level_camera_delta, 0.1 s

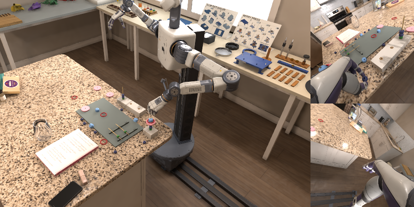R -298 811 2044, 0 100 0, -95 0 -32, 96, tips 15 -12 123, 21 106 124, 4 106 125, -13 107 122, -28 104 102. L 10 1011 1197, -12 97 23, 89 0 45, 5, tips 15 -31 124, 16 -60 126, 6 -44 69, -10 -40 61, -21 -40 55. Base. Camera 1072, 2 62 79, 100 -3 0

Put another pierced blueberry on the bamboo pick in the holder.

R499500500 L468463526500511500495t501495499i501506498m500500498r500499499l500500499 B500500500
